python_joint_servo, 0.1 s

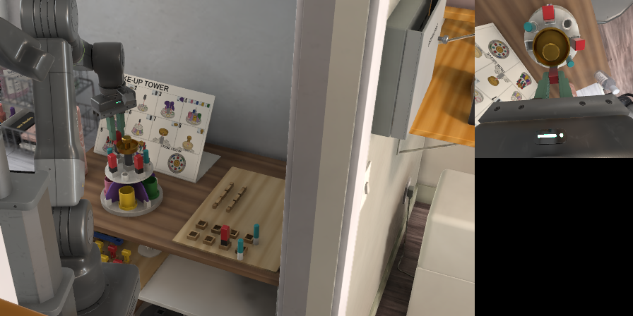R joints -8 29 91 0 61 141, 518 -1 188, 0 0 -100, -73 68 0, 15. Torso joints 381. Base. Camera -1002 -455 1126, 84 7 -55, 9 -100 1
arm.servo_j([-0.139, 0.504, 1.581, 0.005, 1.057, 2.460])
arm.gripper.move(0.015)
torso.move(0.381)
base.move(0.000, 0.000, 0.000)

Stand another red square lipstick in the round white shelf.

arm.servo_j([-0.142, 0.515, 1.587, 0.005, 1.040, 2.461])
arm.gripper.move(0.012)
